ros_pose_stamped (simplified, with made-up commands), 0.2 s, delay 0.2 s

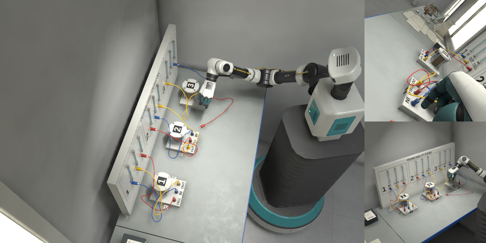R 533 -271 168, 17 19 -97, 40 89 24, 13, tips 15 27 124, 15 66 125, 6 44 74, -10 40 66, -22 39 59. Base. Camera 801 814 1762, -6 -53 -85, -99 14 -1
pose: {position: {x: 0.5326, y: -0.2713, z: 0.1677}, orientation: {x: 0.212, y: 0.969, z: 0.110, w: 0.062}}
gripper: {position: 0.0127}
thumb: {thumb_x: 0.0148, thumb_y: 0.0273, thumb_z: 0.1244}
index: {index_x: 0.0154, index_y: 0.0661, index_z: 0.1251}
middle: {middle_x: 0.0063, middle_y: 0.0438, middle_z: 0.0740}
ring: {ring_x: -0.0100, ring_y: 0.0404, ring_z: 0.0657}
little: {little_x: -0.0216, little_y: 0.0393, little_z: 0.0595}
base: {forward: 0.0000, left: 0.0000, turn_left: 0.000}

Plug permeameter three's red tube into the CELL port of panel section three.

pose: {position: {x: 0.5331, y: -0.2655, z: 0.1536}, orientation: {x: 0.083, y: 0.975, z: 0.113, w: 0.170}}
gripper: {position: 0.0129}
thumb: {thumb_x: 0.0146, thumb_y: 0.0277, thumb_z: 0.1241}
index: {index_x: 0.0152, index_y: 0.0666, index_z: 0.1251}
middle: {middle_x: 0.0062, middle_y: 0.0437, middle_z: 0.0741}
ring: {ring_x: -0.0100, ring_y: 0.0404, ring_z: 0.0658}
little: {little_x: -0.0213, little_y: 0.0394, little_z: 0.0596}
base: {forward: -0.0002, left: 0.0002, turn_left: 0.000}
